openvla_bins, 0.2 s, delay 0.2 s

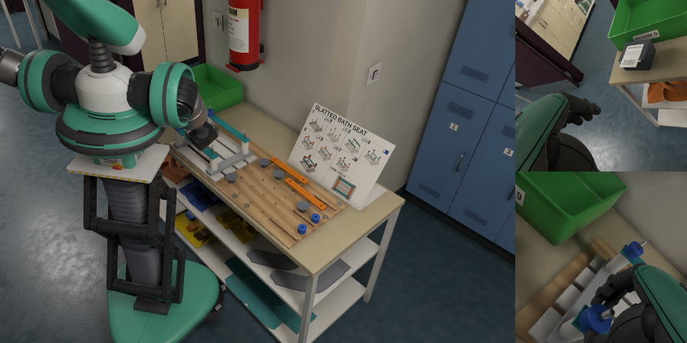R -364 -215 1915, -5 75 66, 62 -50 61, 26, tips 15 27 124, 24 68 126, 6 68 125, -10 43 56, -22 42 51. L -768 -309 1719, -1 77 64, -17 63 -76, 96, tips 15 12 123, 21 -106 124, 4 -106 125, -13 -107 122, -28 -104 102. Base. Camera 1220, 2 -76 -65

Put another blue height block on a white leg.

128 128 128 128 128 128 78 128 125 128 128 130 128 128 130 128 128 128 128 128 128 128 128 128 128 128 128 128 255 128 128 128 128 128 128 128 128 128 128 128 128 128 128 128 128 128 128
